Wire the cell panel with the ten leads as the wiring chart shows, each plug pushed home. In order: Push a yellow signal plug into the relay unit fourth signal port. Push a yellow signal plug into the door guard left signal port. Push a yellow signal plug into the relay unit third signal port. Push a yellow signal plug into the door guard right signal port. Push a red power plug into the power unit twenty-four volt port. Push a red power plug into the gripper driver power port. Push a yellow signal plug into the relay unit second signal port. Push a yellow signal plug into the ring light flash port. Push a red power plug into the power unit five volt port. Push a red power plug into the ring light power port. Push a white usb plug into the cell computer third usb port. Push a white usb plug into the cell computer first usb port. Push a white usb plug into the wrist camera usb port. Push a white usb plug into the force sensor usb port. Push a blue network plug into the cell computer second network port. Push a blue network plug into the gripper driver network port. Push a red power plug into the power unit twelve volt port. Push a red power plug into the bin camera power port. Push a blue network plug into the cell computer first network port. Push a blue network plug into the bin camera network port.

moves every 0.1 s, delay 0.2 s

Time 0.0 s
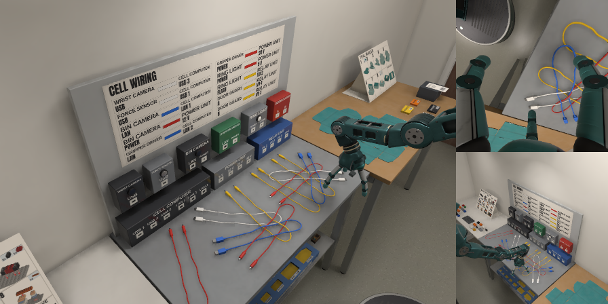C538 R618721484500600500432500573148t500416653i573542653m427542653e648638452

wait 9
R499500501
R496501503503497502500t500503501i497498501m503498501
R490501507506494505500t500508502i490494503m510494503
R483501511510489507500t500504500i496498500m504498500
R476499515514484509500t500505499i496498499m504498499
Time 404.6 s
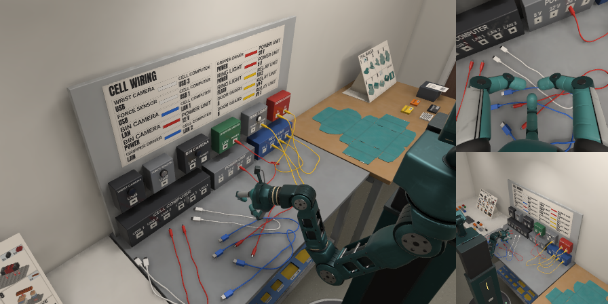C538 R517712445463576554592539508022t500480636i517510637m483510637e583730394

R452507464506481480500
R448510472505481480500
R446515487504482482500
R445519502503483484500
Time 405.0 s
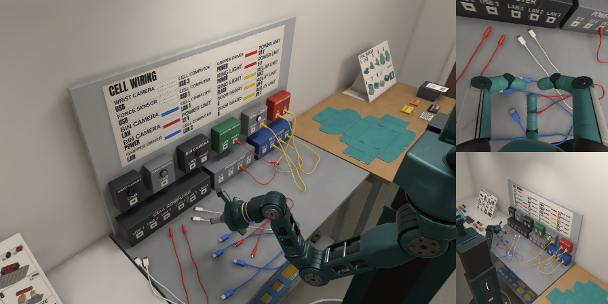C538 R497714427473580554593506537021t500481636i516510637m483510637e567722389

R451521514502486487500
R458522520502488489500
R466525523501491492500
R475529522500494495500
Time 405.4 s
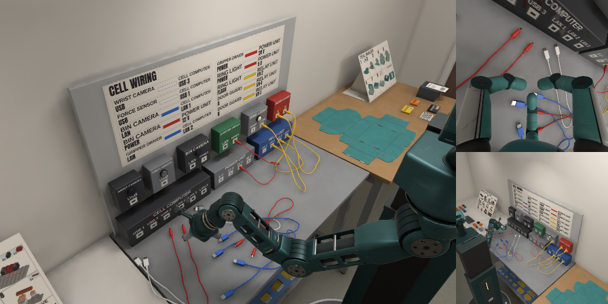C538 R474722425481582554579480558021t500481636i516510637m483510637e552708389

R484528519500496498500
R492521514
R498512509
R500505505
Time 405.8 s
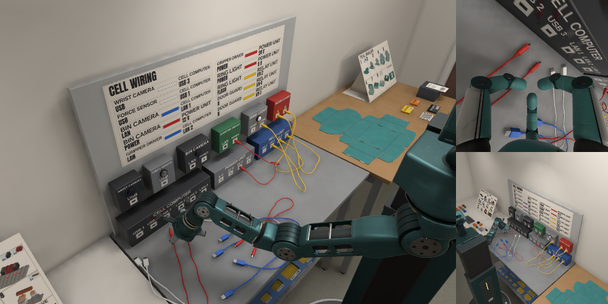C538 R462734433485583554570471565021t500481636i516510637m483510637e545696394

R501502502
hold
hold
hold
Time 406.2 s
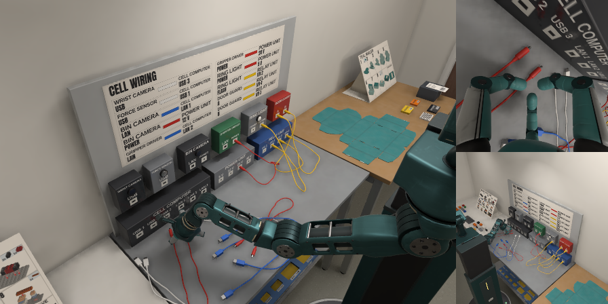C538 R462737435483583553570472566021t500481636i516510637m483510637e545696395

hold
R499503504500499500500
R497507508500498500500
R496510510500498500500
R497513510500498500500
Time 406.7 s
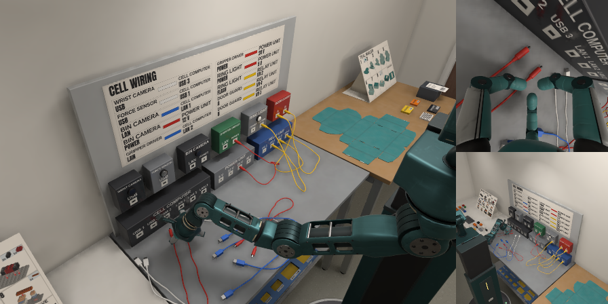C538 R462738436483583553570472566021t500481636i516510637m483510637e545696395

R498513508
R499512505
R499510502
R500507500
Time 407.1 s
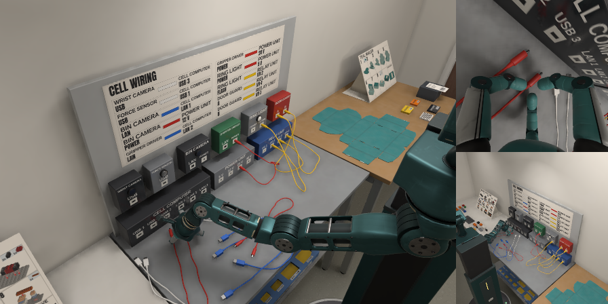C538 R460743440482583553568472568021t500481636i516510637m483510637e544693398

R500504500
hold
hold
Rt500502500i497498500m502499500
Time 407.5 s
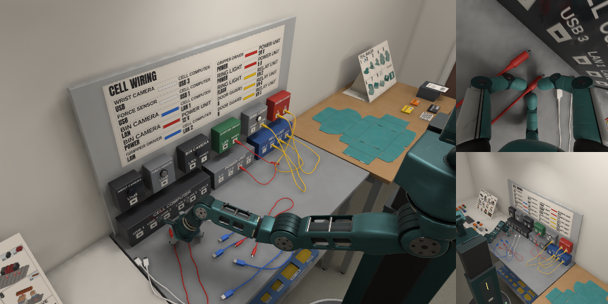C538 R460745441482583553568472568021t500481636i516510637m484509636e544692398

Rt500504500i495497500m504498500
Rt500504500
Rt500504500i495497499m504498500
Rt500504500i495497499m504498500
Rt500504501
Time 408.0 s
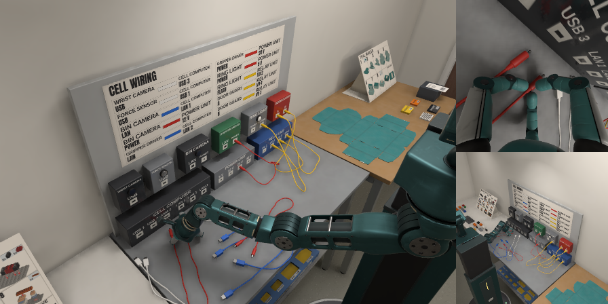C538 R460745441482583553568472568014t500485636i513507637m486508636e544692398

Rt500504500i501500500m499500500
R500499499t500500499i499500500m501500500
R501495499t500503497i496498497m505497496
R501488499t500503497i494497496m506496496
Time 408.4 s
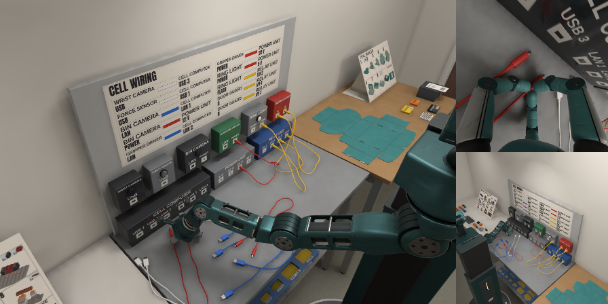C538 R460745441482583553568472568007t500488637i510506636m488507637e544692398

R503483498
R504482496t500504497i496498498m506496496
R504484496t500504497i496498498m506496496
R502490498t500505497i496498498m507496495
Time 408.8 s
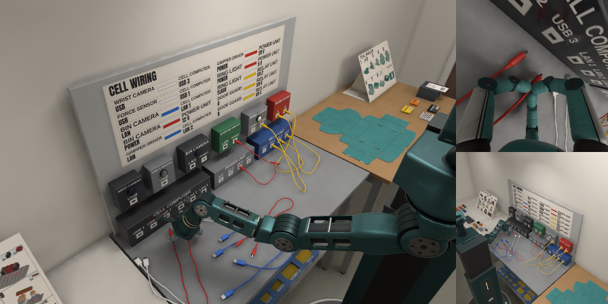C538 R460741440482583553568472568003t500489636i506504633m490506636e545693398

Rt500506496i495497497m508495494
hold
Rt500507495i494497496m509495493
R500498500t500508495i494496496m510494493
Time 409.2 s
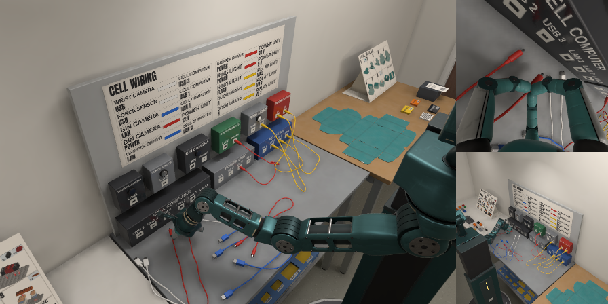C538 R462737439482583553568472568002t500489636i505503633m490506636e545694397

R503492500500499500500i493496496m511494492
R506484500t500509494i492496495m512493491
R511472500501498501500
R516461501502496501500t500510493i491495494
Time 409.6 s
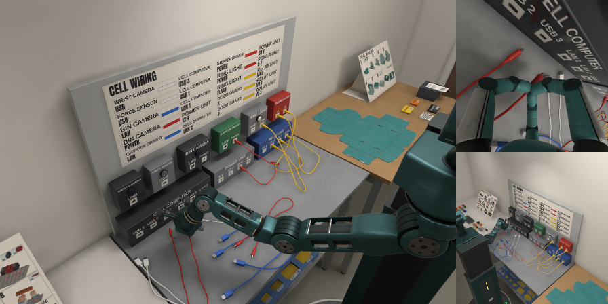C538 R462734439481583553567472568001t500490636i505503634m490506637e545695398

R521453503502495500500i491495493m513492489
R526450507503494500500t500511492i489494492m515492488
R533456515503493501500t500512491i488493491m515491487
R539465523503492501500t500513491i488493490m516491486
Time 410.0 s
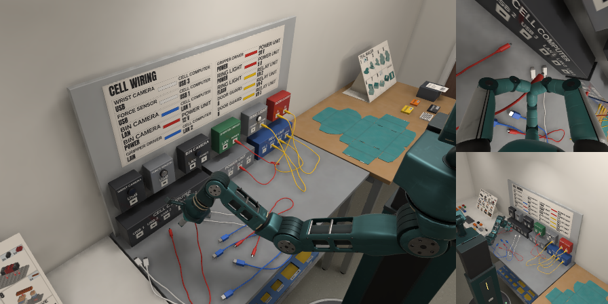C538 R470716440476581554563471572001t500490637i505503634m491505637e547697399

R543476531503492501500t500513490i487493489m517490485
R544486536503492502500t500514489i486492488m517490484
R544497540504492503500
R542509542505493504500
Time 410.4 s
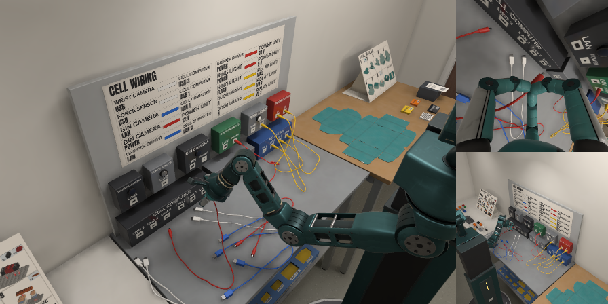C538 R486703451467578554555469577001t500490637i505503634m491505637e553699408

R534522541503492502500t500513491i488493491m516491487
R526533538502491499500t500510492i491495493m513492489
R519542535502492499500
R515547532502493500500t500511492
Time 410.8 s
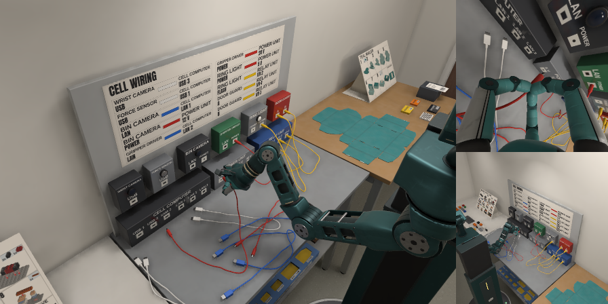C538 R502708469457573553546467582001t500490637i505503634m491505637e566706418

R511547531502494501500i490494492m514492488
R508544531502495502500t500513490i488493490m516491486
R500534528502497501500t500514490i487492489m517490485
R492521524t500514489i486492488m518490484
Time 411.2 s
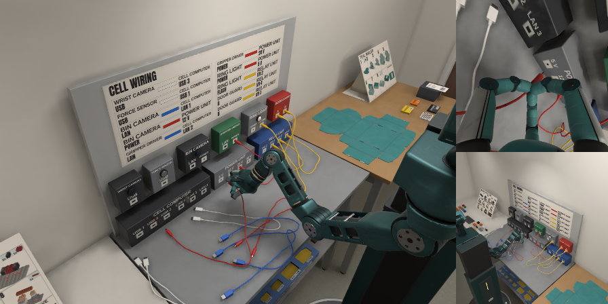C538 R507729484451571550538465586001t500490637i505503634m491505637e576711422

R488509518
R490503512500500500500
R494500506
Rt500513490i488493490m516491486
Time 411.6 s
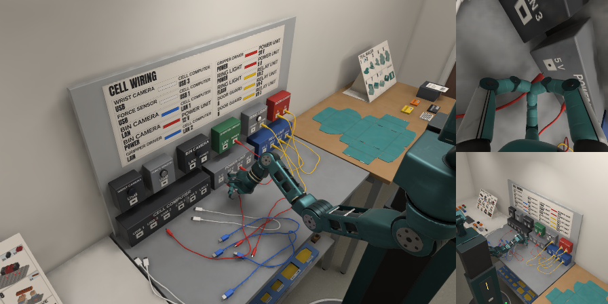C538 R504737493450570550537464586001t500490637i505503634m491505638e577706426

Rt500511492i490494493m514492489
hold
hold
R498499502499499499500i490494492m514492488
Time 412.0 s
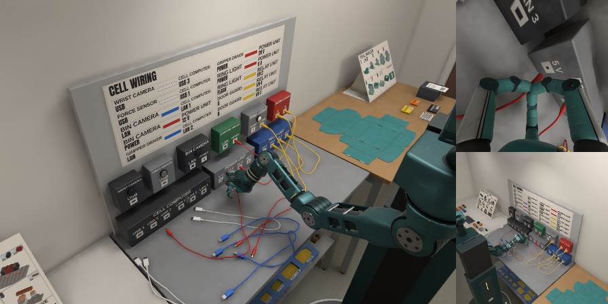C538 R503737494450570550536464586001t500490638i505503635m491505638e575704428

R497498504497499497500
R496498505497500497500
R495499505497500498500
R495499504
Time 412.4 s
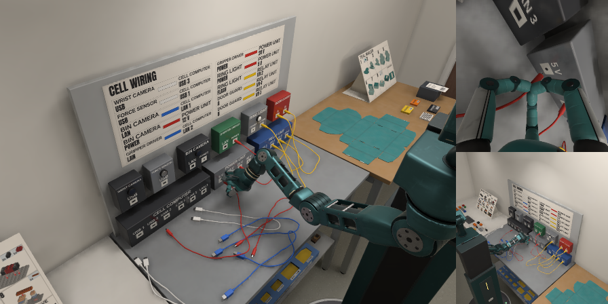C538 R502737495452573548535466587001t500490638i505503635m491505638e574701429

R496499503
R497499503
R497499503
R496500504t500512491i489494491m515492487
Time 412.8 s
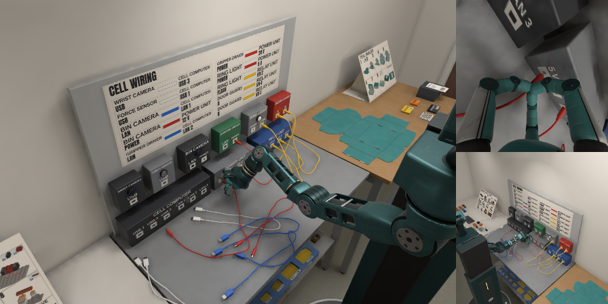C538 R500737497452575546534467588001t500490638i505503635m491505638e572695432

R495500505t500513490i488493489m516491485
R494499506t500514489i486492488m518490484
R494499507t500515489m518489483
R494498506i486492488
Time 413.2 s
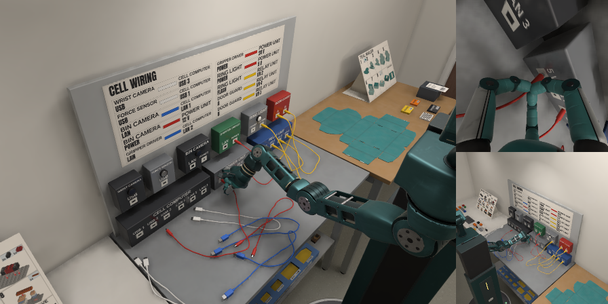C538 R499737497453575546534467588001t500490638i504503634m491505638e571692433

R496499504501500500500
hold
hold
R498500501t500513490i487493490m517490485
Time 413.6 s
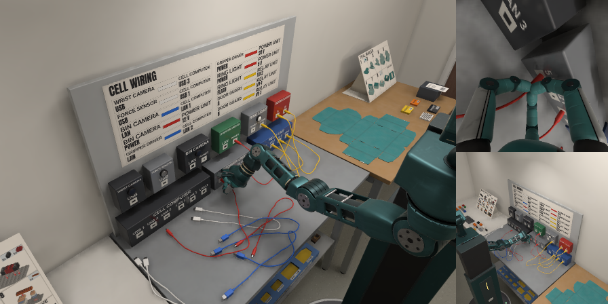C538 R499737498453575546534467588001t500490638i504503634m491505638e570690434

R500500499t500508494i494496495m511494491
R501501498t500497498i506504501m499501497
R503500497t500490499i513507502m492505498
R505496495t500489499m491505498
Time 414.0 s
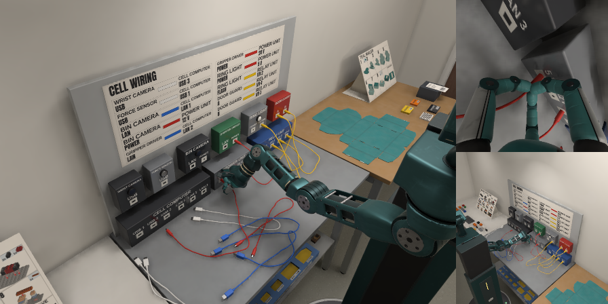C538 R499737498453575547534466588001t500490638i505503635m491505638e570691433

R506492494
R509489490t500498500m497502501
R512486485
R514480476
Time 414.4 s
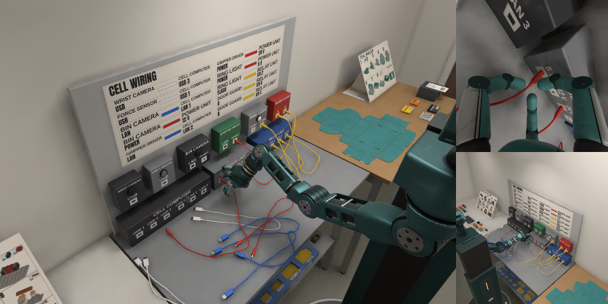C538 R501734496453575547534466588023t500479636i517510636m483510636e572695432

R514475468
R510476464
R505479466
R501486475
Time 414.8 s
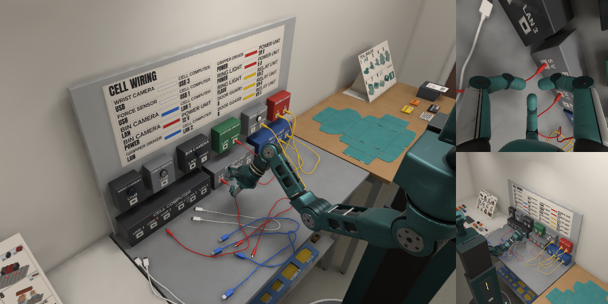C538 R507725485453574547534466588024t500480636i517510637m482510636e575705427

R500492485
R499496493
R500498498
R500499500
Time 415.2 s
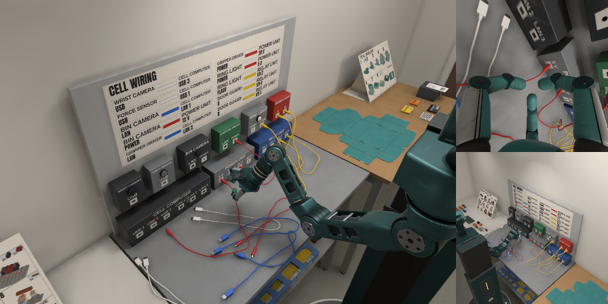C538 R508720475453575547534466588024t500480636i517510637m482510636e575709422

hold
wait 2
R504500495501501502500
R509500491501502504500
R509500491
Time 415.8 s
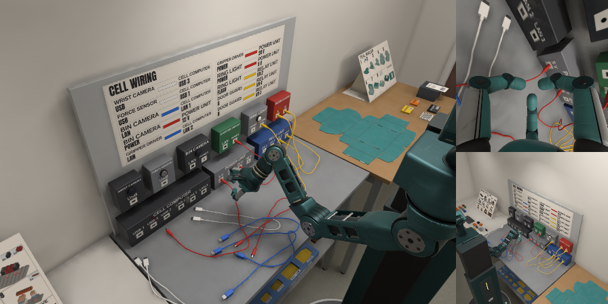C538 R508719475452574547534467588024t500480636i517510637m482510636e575709422

R506500494
R503500497
hold
hold
